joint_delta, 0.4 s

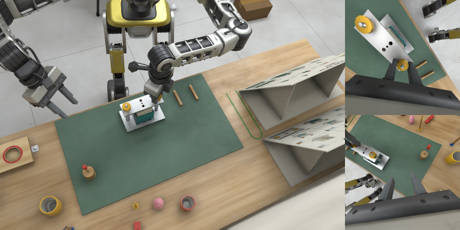R joints 93 58 -73 88 -74 82 -28, 524 -250 190, 27 45 -85, 86 -51 0, 44. L joints 94 16 -82 85 -87 99 -56, 460 27 118, 0 0 -100, -82 58 0, 28. Torso joints 324. Base. Camera 949 -64 959, -44 14 -89, 12 99 10

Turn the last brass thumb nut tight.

R500500500499500500500500 L493499507500493505001472 B500500500
